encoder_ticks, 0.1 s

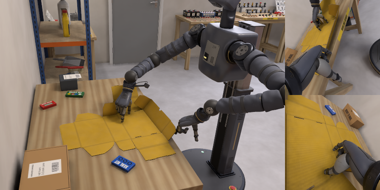R joints 52 22 -64 79 56 -54 -4, 591 -17 17, 1 0 -100, 63 78 1, 53, tips 15 0 125, 14 92 126, 7 43 71, -10 40 63, -21 40 56. L joints 43 84 -79 128 62 -29 2, 363 263 35, 0 0 -100, -67 75 0, 64, tips 15 7 124, 15 -101 125, 6 -44 74, -10 -40 66, -21 -39 59. Torso joints 681. Base. Camera 929 1198 778, -30 -84 -45, -95 32 4
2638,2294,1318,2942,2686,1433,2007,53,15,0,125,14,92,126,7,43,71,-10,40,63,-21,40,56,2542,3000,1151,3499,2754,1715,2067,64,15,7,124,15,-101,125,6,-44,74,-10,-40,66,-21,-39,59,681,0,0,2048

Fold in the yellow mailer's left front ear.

2634,2282,1307,2909,2689,1430,1994,37,15,5,125,15,89,126,7,43,68,-10,40,60,-21,40,55,2522,2962,1173,3469,2634,1717,2236,64,15,7,124,15,-101,126,6,-44,74,-10,-40,66,-21,-39,59,680,0,0,2048
